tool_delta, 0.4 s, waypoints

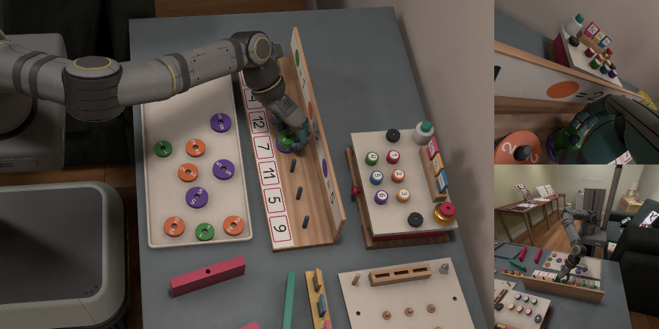R 153 1176 770, 0 100 0, 77 0 -64, 32, tips 13 18 104, 18 61 105, 3 62 105. Base. Camera 1226, 5 86 51, 100 -6 0

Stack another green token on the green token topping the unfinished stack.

R500500502500500500509t500495500i500505500m500504500 B500500500
